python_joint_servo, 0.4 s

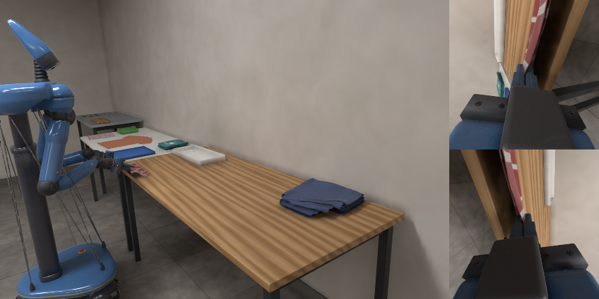R joints -31 -31 134 -33 -43 -54, 424 -106 58, 91 12 -39, 39 3 92, 6. L joints -36 -29 133 -37 -46 -49, 425 86 59, 91 -12 -39, -39 3 -92, 6. Torso joints 577. Base. Camera -124 -2041 628, 53 81 -24, 83 -56 -5
right.servo_j([-0.540, -0.538, 2.337, -0.572, -0.752, -0.940])
right.gripper.move(0.006)
left.servo_j([-0.628, -0.501, 2.318, -0.652, -0.808, -0.854])
left.gripper.move(0.006)
torso.move(0.577)
base.move(0.000, 0.000, 0.000)

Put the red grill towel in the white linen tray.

right.servo_j([-0.445, -0.394, 2.427, -0.324, -1.012, -1.206])
right.gripper.move(0.007)
left.servo_j([-0.527, -0.365, 2.409, -0.394, -1.040, -1.130])
left.gripper.move(0.007)
